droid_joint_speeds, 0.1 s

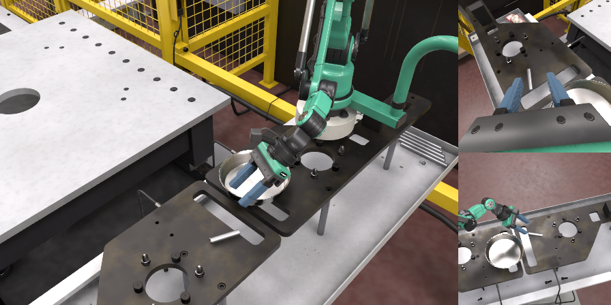R joints -26 27 152 -40 63 -120, 374 68 98, 66 -32 -68, -42 -91 2, 38. Camera 813 474 726, -53 -53 -66, -70 72 -1

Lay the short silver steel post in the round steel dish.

[0.06, 0.84, 0.34, -0.01, -0.05, 0.02, 0.50]
